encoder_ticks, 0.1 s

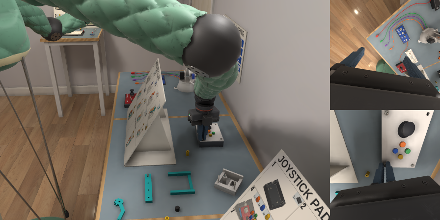R joints 54 67 -93 101 -114 58 159, 609 -485 847, 0 0 -100, 89 -46 0, 7. L joints 45 18 -24 82 32 -115 22, 906 236 1119, 2 1 -100, 0 -100 -1, 110. Torso joints 935. Base. Camera -167 -1056 1503, 62 62 -49, 71 -70 0
2664,2815,985,3199,752,2702,3853,7,2555,2253,1774,2980,2415,735,2298,110,935,0,0,2048

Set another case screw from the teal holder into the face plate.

2664,2816,985,3200,752,2702,3853,17,2554,2253,1774,2981,2416,734,2299,110,935,0,0,2048
